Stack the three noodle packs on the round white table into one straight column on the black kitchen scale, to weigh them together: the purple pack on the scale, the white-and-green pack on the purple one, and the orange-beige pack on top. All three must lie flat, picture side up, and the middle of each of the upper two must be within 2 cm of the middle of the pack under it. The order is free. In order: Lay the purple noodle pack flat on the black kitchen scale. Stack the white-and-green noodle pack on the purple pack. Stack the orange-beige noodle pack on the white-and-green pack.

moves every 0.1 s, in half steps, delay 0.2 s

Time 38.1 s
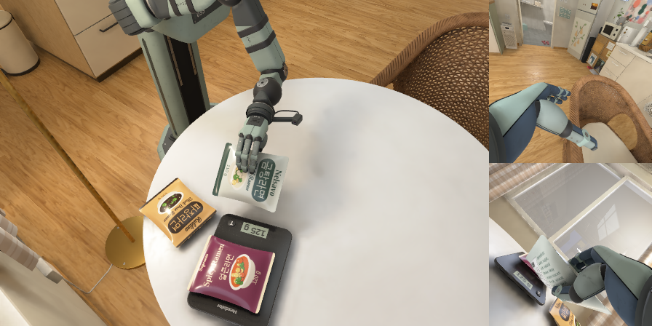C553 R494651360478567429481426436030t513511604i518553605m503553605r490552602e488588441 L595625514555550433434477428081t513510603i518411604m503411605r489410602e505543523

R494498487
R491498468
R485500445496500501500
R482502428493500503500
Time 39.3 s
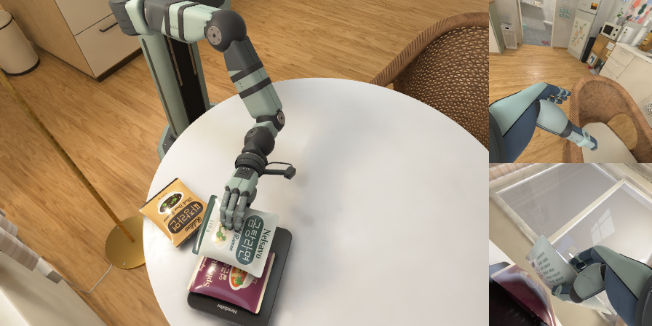C553 R485653322473556421483417447030t513511604i518553605m503553605r490552602e481609420 L595625514555550433434477428081t513510603i518411604m503411605r489410602e505543523

R491516470
R496516489
R500512500
R499512504
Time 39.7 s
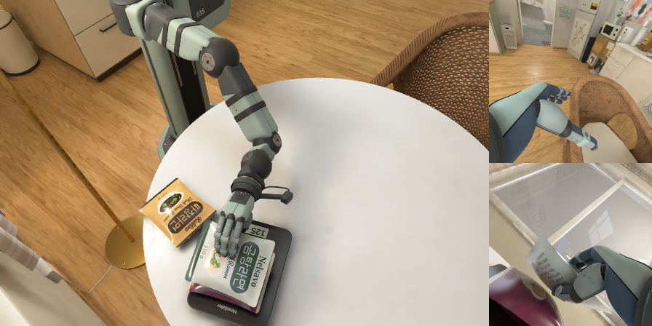C553 R483656314473553419483415450030t513511604i518553605m504554605r490553602e477619416 L595625514555550433434477428081t513510603i518411604m503411605r489410602e505543523

hold
hold
R498508500
hold
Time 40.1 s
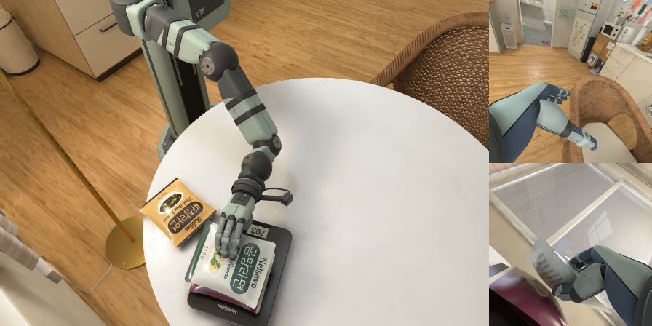C553 R484656314473552419483415451030t513511604i518554606m504554605r490553602e477621416 L595625514555550433434477428081t513510603i518411604m503411605r489410602e506543523

hold
R498502500t500515498i499491497m500495498r500497499
R496496499t500505499i500497499m500498499r500499500
R496492499t500499500i500501500m500501500r500501500
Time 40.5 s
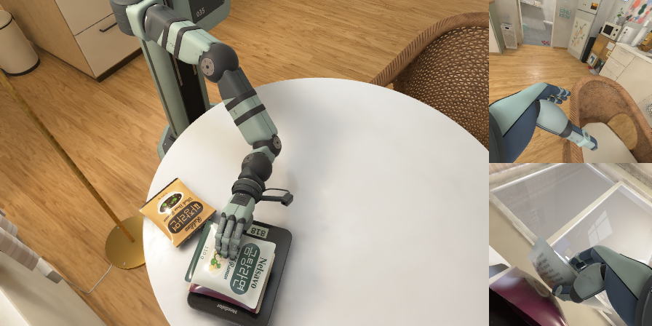C553 R484656314473552419483414451030t513511604i518554606m504554605r490553602e477621416 L595625514555550433434477428081t513510603i518411604m503411605r489410602e506543523

R496490499
R498488500500500500500i500501500m500501500r500501500
R498488500t500499500i500501500m500501500r500502500
R498490500t500498500i500503500m500503500r500504500
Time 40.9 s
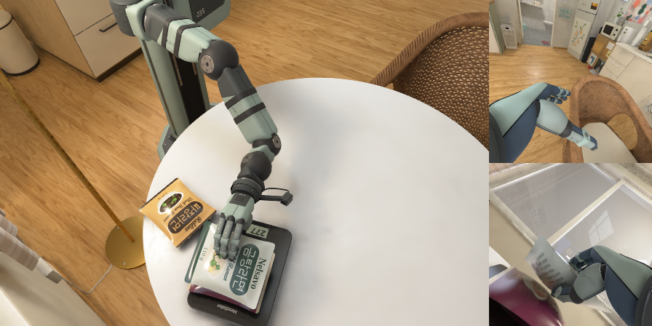C553 R483655313473553419483415450034t513509604i518555606m503555605r490554602e477619416 L595625514555550433434477428081t513510603i518411604m503411605r489410602e505543523

Rt500494500i500508500m500509500r500509500
Rt500493500i500513500m500513500r500510500
Rr500511500
hold
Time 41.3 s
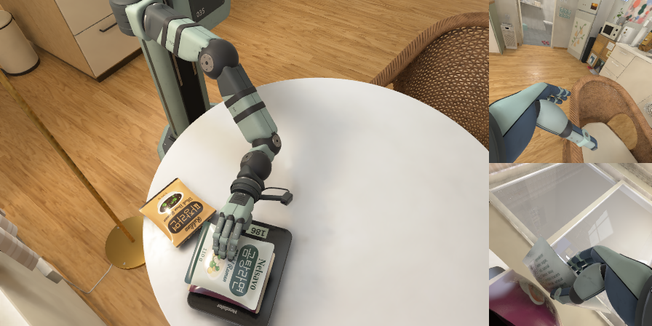C553 R483654313473553419483415450050t512503604i518565606m503565606r490564602e477618415 L595625514555550433434477428081t513510603i518411604m503411605r489410602e505543523

hold
Rt500501500
R499498504t500502500
Rt500503500
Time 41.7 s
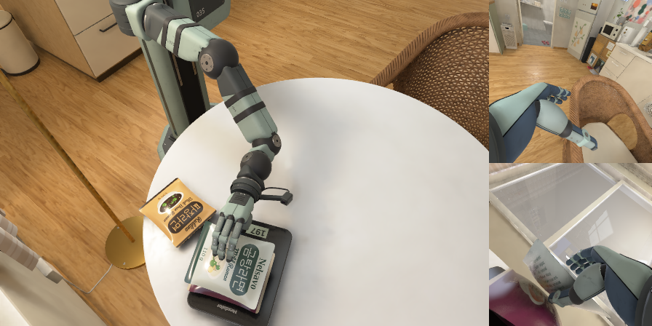C553 R483654313473553419483415450056t512501604i518569606m503569605r490569602e477618416 L595625514555550433434477428081t513510603i518411604m503411605r489410602e505543523

R497496504t501503500
R497496504t501503500
hold
Rt500503501
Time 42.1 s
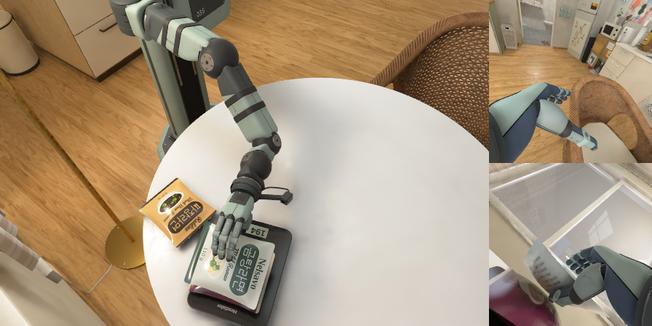C553 R483654314473553419483415450053t513503604i518569606m503569605r490569602e477618416 L595625514555550433434477428081t513510603i518411604m503411605r489410602e505543523

R501498508t500507501i500498500m500498500r500498500
R503498519t500512500i500495499m500497499r500494500
R507496530t500512499i500494499m500497499
R510496538t499501500i500503500m500502500r500503500
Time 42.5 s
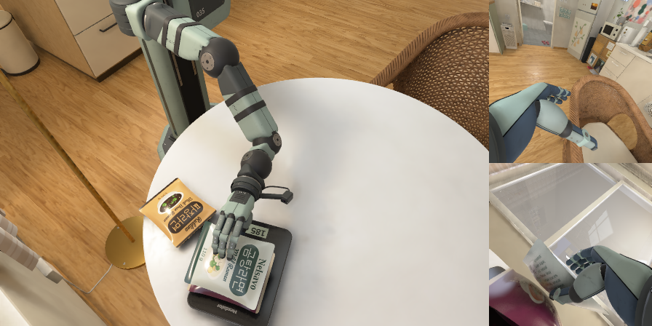C553 R484654315473553419483415450046t513508605i518567605m503568605r490567602e478617417 L595625514555550433434477428081t513510603i518411604m503411605r489410602e505543523

R513496541t499495500m500504501r500506500
R511498540
R511498540m500501500
R511498542t500498500i500501500m500501500
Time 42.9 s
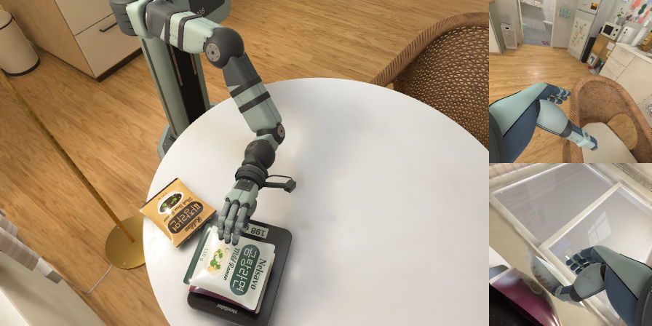C553 R487654323473553419483415450049t512508605i518569605m503570606r490570602e482613421 L595625514555550433434477428081t513510603i518411604m503411605r489410602e505543523

R511488540505500495500t500497500i500503500m500503500r500503500
R510472538510502488500t500498500m500503500
R504460537517504481500t500498500i500503500m500503500r500504500
R495460540522504475500t500497500i500504500m500503500r500504500
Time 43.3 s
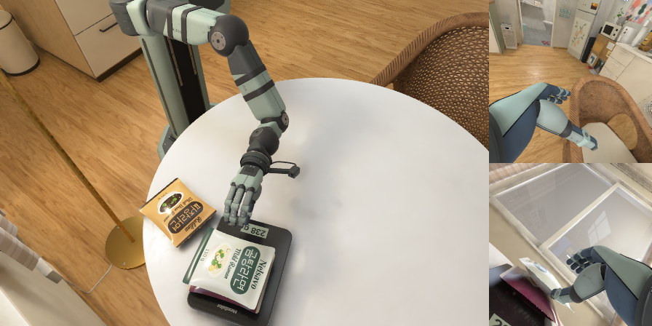C553 R489651331475556421480417447053t512506605i518572605m503572606r490572602e484605425 L595625514555550433434477428081t513510603i518411604m503411605r489410602e505543523

R476472536523504473500m500503500
R451492528525504474500t500496500i500504500m500505500r500504500
R432506521525504472500m500503500
R422514519525504470500t500495500i500505500m500505500r500505500
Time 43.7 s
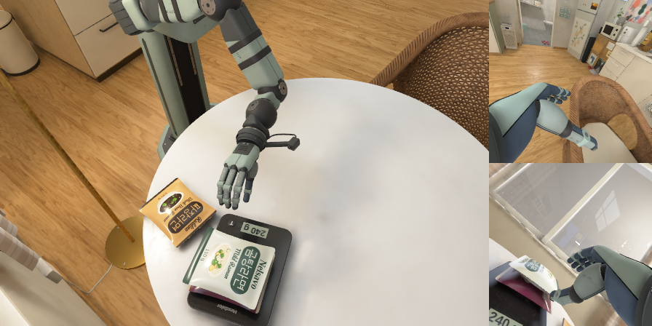C553 R485647339485572432465432436060t512503605i518576605m503576606r490576602e479584426 L595625514555550433434477428081t513510603i518411604m503411605r489410602e505543523

R419516521527506472500i500503500m500503500r500503500
R417518521527506472500t501495500i500505500m500505500r500505500
R418518519525504472500i500503500r500503500
R418518519525504472500t500495500i500505500m500505500r500505500
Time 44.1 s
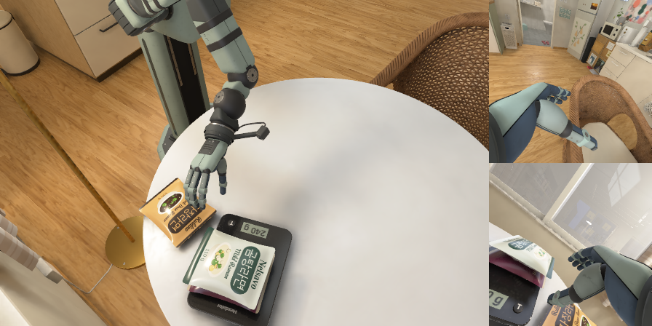C553 R469650343499585447450454427070t512498605i518581606m503580606r490581602e464569420 L595625514555550433434477428081t513510603i518411604m503411605r489410602e506543523

R416516518525504472500
R417518521525504472500t500495499i500504499m500505500r500505500
R426516520523504473500t500498499
R438514516520504479500t500496499i500503499m500504500r500504500
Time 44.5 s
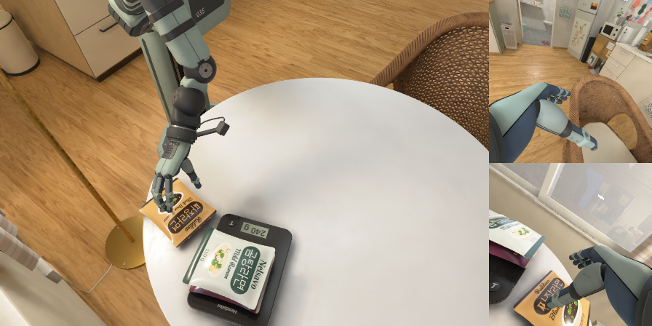C553 R451655348519592465440483422081t512492604i518586605m503586606r490587602e440559413 L595625514555550433434477428081t513510603i518411604m503411605r489410602e506543523

R458510511514502486500
hold
R495498503
R500496502500500500500
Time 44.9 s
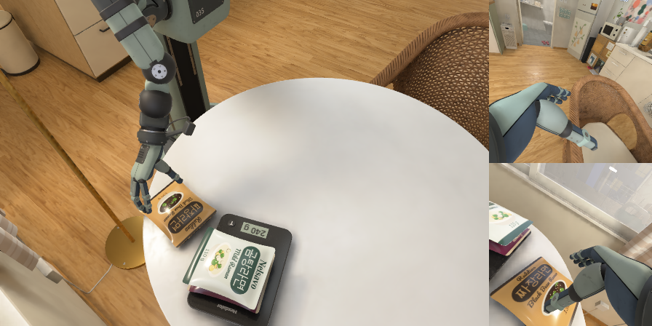C553 R444657350526593473438495422081t512489603i518588604m503589606r490590602e425557412 L595625514555550433434477428081t513510603i518411604m503411605r489410602e506544523

hold
hold
R512516498500506500500
R530536493500510500500
